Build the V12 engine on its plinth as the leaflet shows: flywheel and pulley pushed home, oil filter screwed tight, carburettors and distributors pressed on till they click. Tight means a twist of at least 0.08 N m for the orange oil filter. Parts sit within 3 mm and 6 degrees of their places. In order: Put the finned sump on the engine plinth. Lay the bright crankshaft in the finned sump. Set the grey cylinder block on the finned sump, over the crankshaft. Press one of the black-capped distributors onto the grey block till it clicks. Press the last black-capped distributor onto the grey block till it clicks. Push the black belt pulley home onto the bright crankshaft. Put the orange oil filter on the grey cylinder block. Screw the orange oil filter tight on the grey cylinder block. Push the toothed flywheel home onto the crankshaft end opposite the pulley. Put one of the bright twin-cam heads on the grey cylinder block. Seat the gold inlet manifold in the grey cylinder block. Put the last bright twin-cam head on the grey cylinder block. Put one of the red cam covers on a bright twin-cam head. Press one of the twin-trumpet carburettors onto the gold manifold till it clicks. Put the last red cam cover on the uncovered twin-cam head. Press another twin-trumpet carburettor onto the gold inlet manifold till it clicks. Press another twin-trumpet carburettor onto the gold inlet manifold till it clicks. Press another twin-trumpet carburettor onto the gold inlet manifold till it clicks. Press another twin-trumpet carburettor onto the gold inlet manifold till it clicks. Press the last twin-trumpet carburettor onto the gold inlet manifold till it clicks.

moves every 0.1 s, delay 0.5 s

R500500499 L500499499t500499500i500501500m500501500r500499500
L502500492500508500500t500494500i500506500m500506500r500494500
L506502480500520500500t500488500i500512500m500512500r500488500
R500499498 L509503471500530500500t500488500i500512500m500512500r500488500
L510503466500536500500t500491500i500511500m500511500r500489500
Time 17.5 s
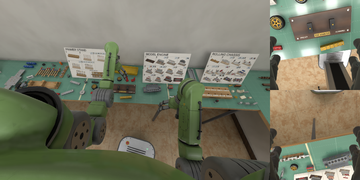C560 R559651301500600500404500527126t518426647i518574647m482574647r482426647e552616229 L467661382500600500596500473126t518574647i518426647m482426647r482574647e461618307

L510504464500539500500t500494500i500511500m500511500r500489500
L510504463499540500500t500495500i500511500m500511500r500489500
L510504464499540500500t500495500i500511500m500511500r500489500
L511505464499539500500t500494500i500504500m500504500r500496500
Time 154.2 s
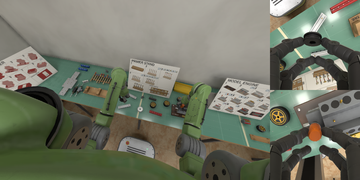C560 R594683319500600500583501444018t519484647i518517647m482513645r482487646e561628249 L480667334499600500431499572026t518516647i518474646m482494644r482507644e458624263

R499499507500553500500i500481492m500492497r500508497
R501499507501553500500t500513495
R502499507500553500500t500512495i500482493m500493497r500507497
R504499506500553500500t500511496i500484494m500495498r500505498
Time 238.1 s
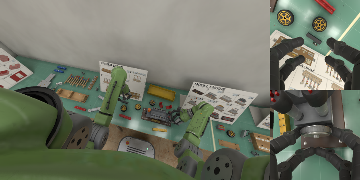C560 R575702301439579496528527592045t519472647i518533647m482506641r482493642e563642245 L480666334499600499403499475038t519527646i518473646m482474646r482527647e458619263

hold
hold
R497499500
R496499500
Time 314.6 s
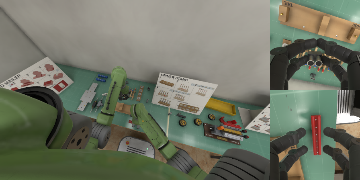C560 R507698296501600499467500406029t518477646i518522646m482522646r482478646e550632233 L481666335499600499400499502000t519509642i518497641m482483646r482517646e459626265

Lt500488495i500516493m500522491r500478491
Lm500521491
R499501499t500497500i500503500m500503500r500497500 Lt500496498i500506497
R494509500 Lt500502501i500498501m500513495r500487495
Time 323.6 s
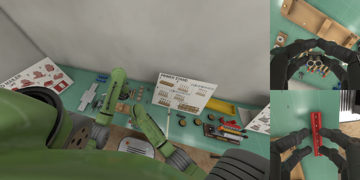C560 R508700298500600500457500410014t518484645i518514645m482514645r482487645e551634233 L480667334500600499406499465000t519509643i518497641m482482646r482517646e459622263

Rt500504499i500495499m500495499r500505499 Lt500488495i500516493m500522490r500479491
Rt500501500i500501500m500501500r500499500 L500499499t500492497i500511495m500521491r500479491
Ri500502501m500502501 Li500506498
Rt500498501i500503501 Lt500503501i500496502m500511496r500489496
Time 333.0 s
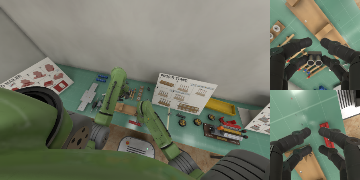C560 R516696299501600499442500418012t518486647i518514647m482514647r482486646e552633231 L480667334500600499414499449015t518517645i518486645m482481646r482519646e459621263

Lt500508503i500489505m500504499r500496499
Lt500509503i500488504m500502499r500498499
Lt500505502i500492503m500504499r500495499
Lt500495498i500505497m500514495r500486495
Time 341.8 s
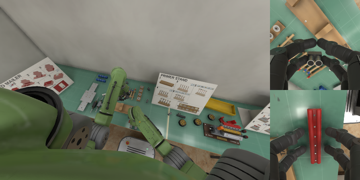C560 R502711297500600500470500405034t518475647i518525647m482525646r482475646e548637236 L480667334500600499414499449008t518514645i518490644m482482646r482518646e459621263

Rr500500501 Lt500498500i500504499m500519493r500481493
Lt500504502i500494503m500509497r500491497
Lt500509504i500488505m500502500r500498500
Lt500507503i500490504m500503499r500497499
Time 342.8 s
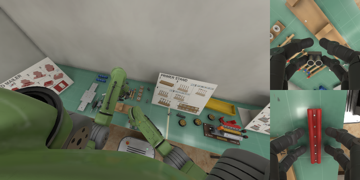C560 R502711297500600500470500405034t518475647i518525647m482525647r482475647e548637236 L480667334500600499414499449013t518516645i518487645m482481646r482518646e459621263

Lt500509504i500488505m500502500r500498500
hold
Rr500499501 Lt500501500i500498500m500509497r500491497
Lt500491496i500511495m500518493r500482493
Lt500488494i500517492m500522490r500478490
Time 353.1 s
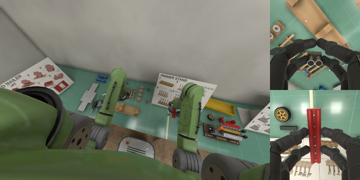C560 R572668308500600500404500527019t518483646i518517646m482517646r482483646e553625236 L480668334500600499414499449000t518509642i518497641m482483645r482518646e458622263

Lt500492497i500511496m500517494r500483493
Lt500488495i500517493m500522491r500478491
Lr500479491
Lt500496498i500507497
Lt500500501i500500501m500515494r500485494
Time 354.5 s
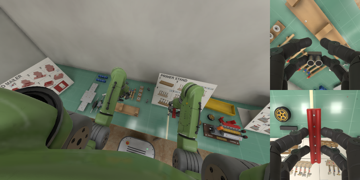C560 R572668309500600500404500527019t518483646i518517646m482517646r482483646e553625236 L480668334500600499414499449012t518515645i518488644m482482646r482518646e458622263

Lt500509503i500488504m500502499r500498499 B498488499
Lt500506502i500492503m500504499r500495499 B496474499
Lt500496498i500505498m500514495r500486495 B494461498
Lt500488495i500516493m500522491r500478491 B493453498
B493451497
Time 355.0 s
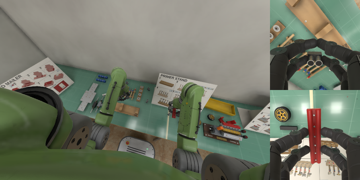C560 R572668308500600500404500527019t518483646i518517646m482517646r482483646e553625236 L480668334500600499414499449000t518509643i518496641m482482646r482518646e459622263

B494457498
Lt500498500i500504499m500519493r500481492 B495467498
Lt500504502i500494503m500509497r500491497 B497482499
Lt500509503i500488504m500502499r500497499 B499493500
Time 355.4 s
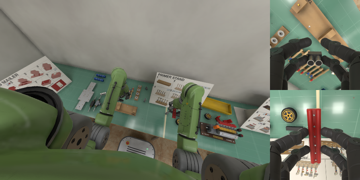C560 R573668308501600500404501527019t518483646i518517646m482517646r482483646e559625233 L482668333500600498414500449008t518514644i518489644m482482646r482518646e464622261

Lt500508503i500489504m500502499 B501495500
R497499501 Lt500500501i500499500m500511496r500489496 B501489500
Lt500490496i500513494m500520492r500481492 B501480500
R508501497500500501500 Lt500488495i500516493m500522491r500479491 B501472500
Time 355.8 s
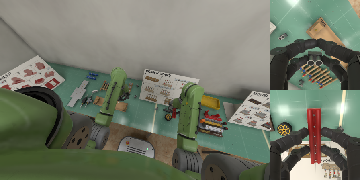C559 R570668309499600501404499527019t518483646i518517646m482517646r482483646e550626237 L478667335499600499414498449000t518509642i518496641m482483646r482518646e455622264

Lr500479491 B501465500
Lt500499500i500502500m500517494r500483494 B501460500
Lt500506503i500492504m500507498r500493498 B501455500
Lt500509503i500488504m500502499r500497499 B501451500
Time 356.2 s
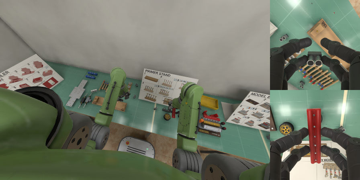C560 R573667308501600500404501527019t518483646i518517646m482517646r482483646e558625235 L482668334501600498414500449011t518515645i518488644m482482646r482518646e463622262

Lm500502499r500497499 B502447500
Lt500499499i500501499m500511496r500489496 B502443500
Lt500490496i500513494m500520492r500480492 B502439500
Lt500488495i500517493m500522491r500478491 B502437500
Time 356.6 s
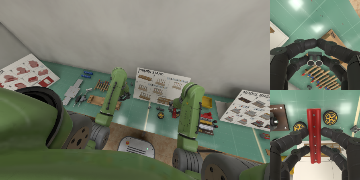C560 R572668309500600500404500527019t518483646i518517646m482517646r482483646e553625236 L480668334500600499414499449000t518509642i518496641m482483645r482518646e458622263

Lt500492497i500512495r500479491 B502436500
Li500506498 B502436500
Lt500502501i500497502m500512496r500488496 B502437500
Lt500509504i500488505m500502500r500498500 B502438500
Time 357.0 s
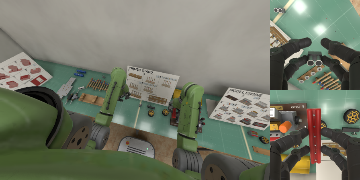C560 R572668308501600500404501527019t518483646i518517646m482517646r482483646e558625235 L481668334500600498414499449011t518515645i518488644m482482646r482518646e463622262

Lt500509503 B502440500
Lt500504501i500494502m500506498r500494498 B502442500
Lt500493497i500508496m500516494r500484494 B501445499
Lt500487494i500516492m500522490r500478490 B501449499
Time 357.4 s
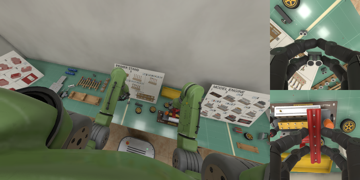C560 R571668309500600500404500527019t518483646i518517646m482517646r482483646e556625236 L480668334500600499414499449000t518509642i518497641m482483645r482517646e461622263

Lt500490496m500521491 B501454500
Li500508497 B501459501
Lt500503502i500497502m500512496r500488496 B501465500
Lt500509503i500488505m500502499r500498499 B501472500
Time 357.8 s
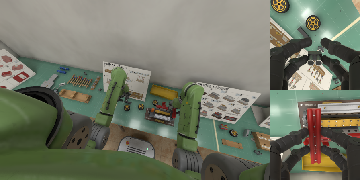C560 R571668309500600500404500527019t518483646i518517646m482517646r482483646e556625236 L480668334500600499414499449013t518516645i518487645m482482646r482518646e461622262

Lt500508503 B501479500
Lt500504501i500494502m500506498r500494498 B501485500
Lt500494498i500508497m500516495r500484495 B500492500
Lt500488495i500517492m500522491r500478491
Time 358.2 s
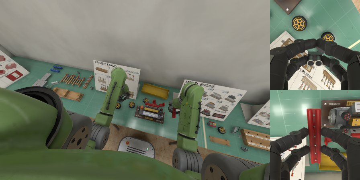C559 R571668309500600500404500527019t518483646i518517646m482517646r482483646e554625236 L480668334500600499414499449000t518509642i518496641m482482646r482517646e459622263

Li500515493
Lt500495498i500508496
Lt500499500i500502500m500517493r500483493
Lt500506503i500492504m500507498r500493498
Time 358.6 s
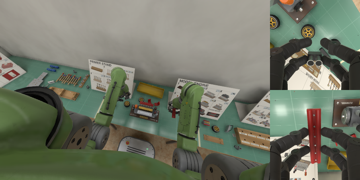C560 R571668309500600500404500527019t518483646i518517646m482517646r482483646e552625237 L480668334500600499414499449014t518516645i518486645m482481646r482518646e457622263

Lt500509503i500488504m500502499r500498499
hold
Lt500499499i500501499m500511496r500489496
Lt500490496i500513494m500520492r500480492
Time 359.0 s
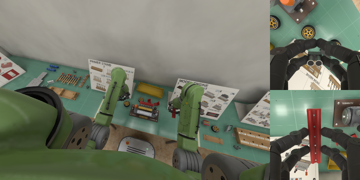C560 R572668309500600500404500527019t518483646i518517646m482517646r482483646e554625236 L480668334500600499414499449000t518508642i518496640m482482646r482517646e459622263

Lt500488495i500517493m500522491r500478491
Lt500492497i500512495r500479491
Li500506498
Lt500503501i500496502m500511496r500489496
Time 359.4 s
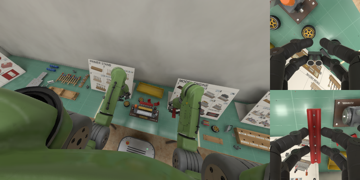C560 R571668309500600500404500527019t518483646i518517646m482517646r482483646e553625236 L480668334500600499414499449013t518516645i518487644m482481646r482519646e458622263

Lt500509504i500488505m500502500r500498500
Lt500508503
Lt500503501i500495502m500507498r500493498
Lt500493497i500509496m500516494r500483494
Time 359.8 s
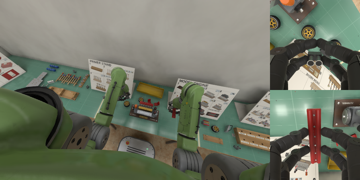C560 R572668309500600500404500527019t518483646i518517646m482517646r482483646e553625236 L480668334500600499414499449000t518509642i518497640m482483645r482517646e459622263

Lt500488494i500516492m500522490r500478490
Lt500490496m500521491
Lt500495498i500507497r500479491
Lt500501501i500499501m500514495r500486495
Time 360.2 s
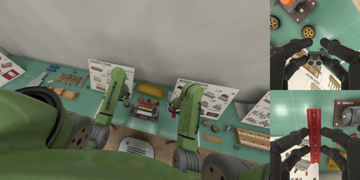C560 R572668309500600500404500527019t518483646i518517646m482517646r482483646e553625236 L480668334500600499414499449014t518516645i518487645m482482646r482519646e458622263

Lt500508503i500489505m500504499r500497499
Lt500509503i500488504m500503499r500498499
Lt500503501i500495502m500508497r500492497
Lt500493497i500509496m500517493r500483493
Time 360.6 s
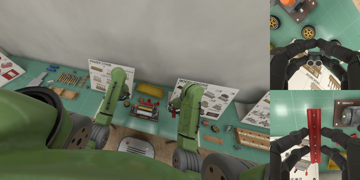C560 R572668309500600500404500527019t518483646i518517646m482517646r482483646e553625236 L480668334500600499414499449000t518509642i518496641m482482646r482517646e458622263

Lt500488496i500516493m500521491r500478491
hold
Lt500496498i500507496
Lt500503501i500496501m500511496r500489496
Lt500509503i500488505m500502500r500498500
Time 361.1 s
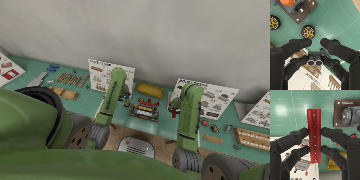C560 R572668309500600500404500527019t518483646i518517646m482517646r482483646e553625236 L480668334500600499414499449009t518514644i518489644m482482646r482518646e458622263

hold
Lt500503501i500496502m500507498r500493498
Lt500493498i500510496m500516494r500484494
Lt500488495i500517492m500522490r500478490
Lm500521491
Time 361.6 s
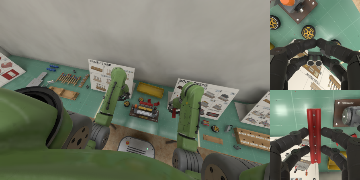C560 R572668309500600500404500527019t518483646i518517646m482517646r482483646e553625236 L480668334500600499414499449002t518511643i518493642m482482646r482518646e458622263

Lt500495498i500507497r500479491
Lt500501501i500499501m500514495r500486495
Lt500508503i500489504m500504499r500496499
Lt500509503i500489505m500502500r500498500
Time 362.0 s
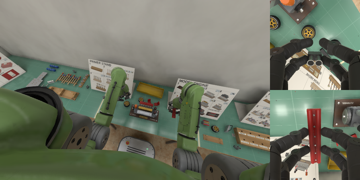C560 R572668309500600500404500527019t518483646i518517646m482517646r482483646e553625236 L480668334500600499414499449004t518512644i518492643m482482646r482518646e458622263

Lt500505501i500493502m500505498r500495498
Lt500495498i500506498m500515495r500486495
Lt500488495i500516492m500522490r500478490
Lm500521491
Li500509496r500479491
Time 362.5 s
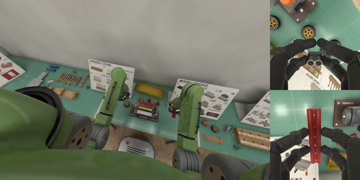C560 R572668309500600500404500527019t518483646i518517646m482517646r482483646e553625236 L480668334500600499414499449009t518514645i518489644m482482646r482518646e458622263

Lt500501500i500500501m500515494r500485494
Lt500507503i500490504m500505499r500495499
Lt500509503i500488504m500502499r500497499
Lt500505502i500492502m500505498r500495498
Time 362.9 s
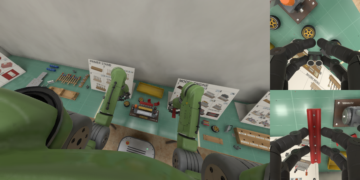C560 R572668309500600500404500527019t518483646i518517646m482517646r482483646e553625236 L480668334500600499414499449000t518508642i518496641m482483646r482518646e458622263

Lt500496499i500506498m500514495r500485495
Lt500488495i500516493m500522491r500478491
hold
Lt500494497i500509496
R494500498500495498500 Lt500502501i500498501m500513495r500487495
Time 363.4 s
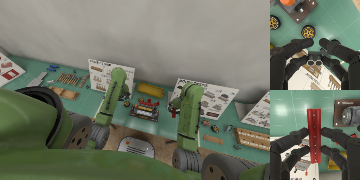C560 R572668309500600500404500527019t518483646i518517646m482517646r482483646e553625236 L480668334500600499414499449013t518516645i518487644m482481646r482518646e458622263

R481502497499485495500 Lt500509503i500488504m500503499r500497499
R469504496499476492500 Lt500509503i500488504r500498499
R462504495500470490500 Lt500505502i500493503m500505499r500495499
R459505494501467490500 Lt500494498i500507497m500515495r500485495
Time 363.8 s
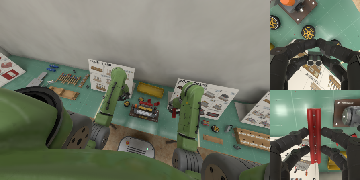C560 R572668309500600500404500527019t518483646i518517646m482517646r482483646e553625236 L480668334500600499414499449000t518508642i518496641m482482645r482517646e458622263

R459506494503466490500 Lt500488495i500517493m500522491r500478491
R459506494504466490500
R459506494505466491500 Li500509496
R459506494506466492500 Lt500502501i500498501m500513495r500487495
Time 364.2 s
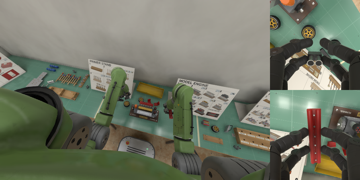C560 R560670308511599501401511495019t518483646i518517646m482517646r482483646e552626232 L480668334500600499414499449015t518517645i518486644m482482646r482519646e458622263

R460506493507466493500 Lt500509503i500488504m500503499r500497499
R461506493508466494500 Lt500509503i500488504m500502499
R462506494509468495500 Lt500504502i500493503m500505498r500494498
R468506495509472496500e514502492 Lt500494498i500507498m500514495r500485495
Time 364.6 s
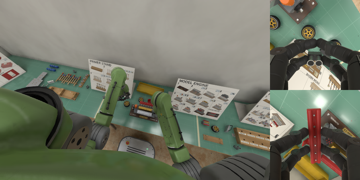C560 R545672307523597512415526454019t518483646i518517646m482517646r482483646e553627227 L480668334500600499414499449000t518509642i518497640m482483646r482517646e459622263

R477507498507479498500e512501493 Lt500488495i500517493m500522491r500478491
R487510501504487500500 Li500515493
R495513505501494501500 Lt500494498i500509496
R500512506 Lt500502501i500498501m500513495r500487495
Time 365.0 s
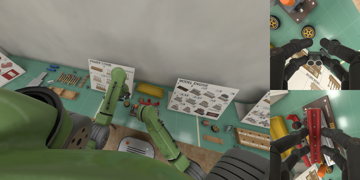C560 R526675305521590537456543421019t518483646i518517646m482517646r482483646e559630222 L480668334500600499414499449014t518517645i518486644m482481646r482518646e459622263

R501506504 Lt500509504i500488505m500503500r500498500
Lt500509503i500488504r500498499
R500499499501500500500 Lt500504501i500493502m500505498r500495498
Lt500494498i500507497m500515495r500485495
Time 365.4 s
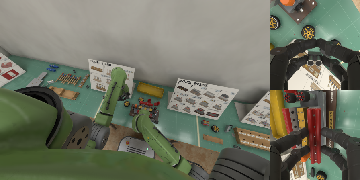C560 R519679306514587547475549416019t518483646i518517646m482517646r482483646e562631220 L480668334500600499414499449000t518509642i518497641m482482645r482517646e458622263

Lt500488495i500517493m500522491r500478491
hold
Li500509496m500521491
Lt500499500i500502499m500517493r500483493
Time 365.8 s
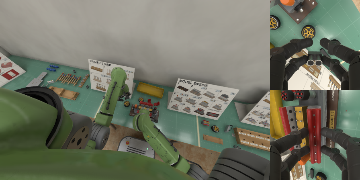C560 R519681307514587547475549416019t518483646i518517646m482517646r482483646e561632220 L480668334500600499414499449013t518516645i518487645m482481646r482518646e459622263

Lt500506502i500492503m500507498r500493498
Lt500509503i500487504m500502499r500498499
Li500489504
Lt500499500i500501500m500511496r500489496
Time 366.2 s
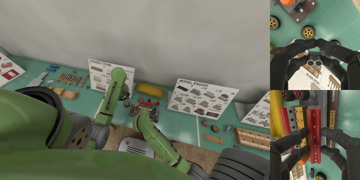C560 R519680307514587547475549417019t518483646i518517646m482517646r482483646e562632220 L480668334500600499414499449000t518509642i518497641m482483646r482517646e459622263

Lt500490496i500514494m500520492r500480492
Lt500488495i500517492m500522491r500478491
Li500512494r500479491
Lt500496498i500505497
Lt500502501i500498501m500513495r500487495
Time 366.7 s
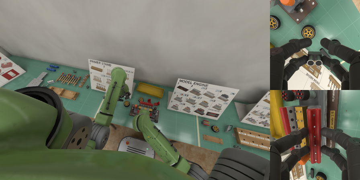C560 R519680307514587547475549417019t518483646i518517646m482517646r482483646e562632220 L480668334500600499414499449014t518516645i518486645m482482646r482518646e459622263

Lt500509503i500488505m500503499r500497499
Li500488505m500502500
Lt500504502i500493503m500505499r500495499
Lt500494498i500507497m500515495r500485495
Lt500488495i500517492m500522490r500478491
Lt500490496i500515493m500522491
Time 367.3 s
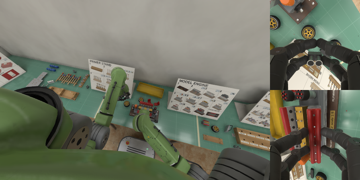C560 R519680307514587547475549417019t518483646i518517646m482517646r482483646e562632220 L480668334500600499414499449001t518511643i518494641m482482646r482518646e459622263

Li500509496m500521491
Lt500499500i500502500m500517493r500483493
Lt500506503i500492504m500507498r500493498
Lt500509503i500488504m500502499r500498499
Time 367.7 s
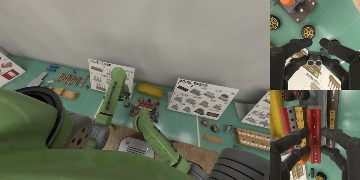C560 R519680307514587547475549417019t518483646i518517646m482517646r482483646e562632220 L480668334500600499414499449007t518513644i518490643m482482646r482518646e459622263

Li500489504
Lt500499499i500501499m500511496r500489496
Lt500490496i500513494m500520492r500480492
Lt500488495i500517492m500522491r500478491
Lt500492497i500512495
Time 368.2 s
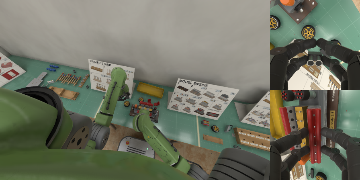C560 R519680307514587547475549417019t518483646i518517646m482517646r482483646e562632220 L480668334500600499414499449006t518513644i518491643m482482646r482518646e459622263

Li500506498
Lt500502501i500497502m500512496r500488496
R500500499 Lt500509504i500487505m500502500r500498500
R501501499499498501500 Lt500509503
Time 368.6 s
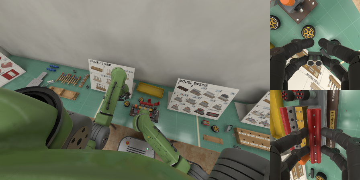C560 R519680307514587547475549417019t518483646i518517646m482517646r482483646e562632220 L480668334500600499414499449000t518509642i518496640m482482645r482517646e459622263

R502502499 Lt500503502i500495502m500507498r500493498
R501503499499499501500 Lt500493497i500509496m500516494r500484494
R501503500500499500500 Lt500487495i500517492m500522490r500478490
R501503502 Lt500490495
R501504502 Lt500495498i500507497m500521491r500479491
R500504501 Lt500499500i500501500m500516494r500484494
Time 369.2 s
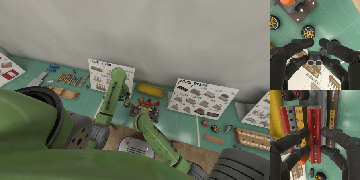C560 R519681307513588547476548416019t518483646i518517646m482517646r482483646e562632219 L480668334500600499414499449014t518517645i518486645m482481646r482518646e459622263

R500503501 Lt500507503i500491504m500506498r500494498
Lt500509503i500488504m500502499r500498499
hold
R500500499 Lt500498499i500503499m500512496r500488496
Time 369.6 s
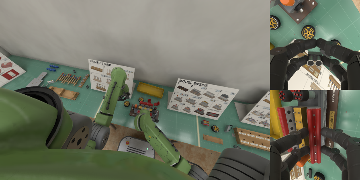C560 R520682308512588547477548415019t518483646i518517646m482517646r482483646e562632219 L480668334500600499414499449000t518508642i518496640m482483646r482517646e459622263

Lt500489496i500515494m500520492r500480492
Lt500488495i500517493m500522491r500478491
Li500511495r500479491
Lt500497499i500505498m500520492r500480492
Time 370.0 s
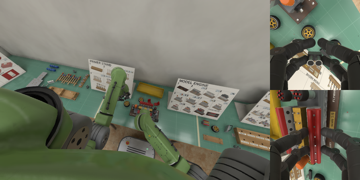C560 R520684308512588546477548415019t518483646i518517646m482517646r482483646e561632220 L480668334500600499414499449011t518515645i518488644m482481646r482518646e459622263

Lt500504502i500495502m500510497r500490497
Lt500510504i500487505m500502500r500498500
Lt500509502i500488504
Lt500502500i500497501m500508497r500492497
